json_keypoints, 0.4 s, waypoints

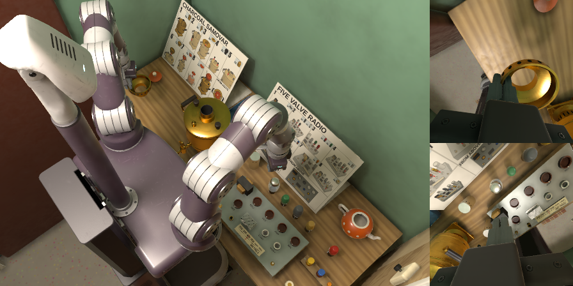R 398 -139 259, -1 0 -100, -50 -87 0, 1. L 231 510 176, 0 2 -100, 81 -58 -1, 5. Base. Camera -80 -465 1483, 28 37 -88, 78 -62 -2
{"right": {"points": [399.4, -139.3, 378.6, 403.6, -130.1, 258.6, 393.2, -148.4, 258.6]}, "left": {"points": [230.6, 508.0, 296.5, 241.1, 502.7, 176.4, 220.5, 517.5, 176.6]}, "base": [0.0, 0.0, 0.000]}

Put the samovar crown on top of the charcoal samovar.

{"right": {"points": [399.3, -139.8, 378.7, 404.6, -128.4, 258.6, 391.9, -150.6, 258.7]}, "left": {"points": [276.1, 404.1, 393.5, 282.6, 396.3, 273.5, 271.3, 412.8, 273.5]}, "base": [0.0, -0.1, 0.000]}
